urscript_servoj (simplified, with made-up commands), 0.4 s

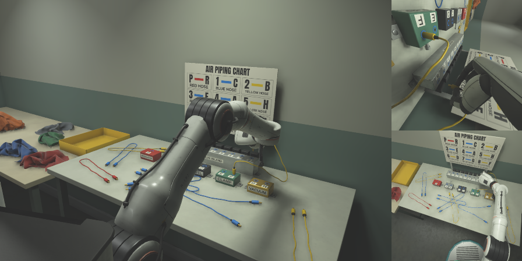R joints 23 47 67 -84 -46 18, 932 -216 137, 82 -31 -47, 36 93 0, 0, tips 25 52 154, 26 79 156, 9 64 89, -15 61 79, -32 60 72. Torso joints 471. Base. Camera -350 -231 596, 93 21 -30, 23 -97 1
servoj([0.4011, 0.8167, 1.1769, -1.4633, -0.7949, 0.3175])
rq_move(255)
set_thumb([0.025, 0.052, 0.154])
set_index([0.026, 0.079, 0.156])
set_middle([0.009, 0.064, 0.089])
set_ring([-0.015, 0.061, 0.079])
set_little([-0.032, 0.060, 0.072])
set_torso([0.471])
set_base([0.000, 0.000, 0.0000])

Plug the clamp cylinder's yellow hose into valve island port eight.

servoj([0.4002, 0.8330, 1.1698, -1.4655, -0.7953, 0.3165])
set_thumb([0.027, 0.059, 0.151])
set_index([0.027, 0.071, 0.153])
set_middle([0.009, 0.064, 0.088])
set_ring([-0.015, 0.062, 0.079])
set_little([-0.031, 0.060, 0.071])
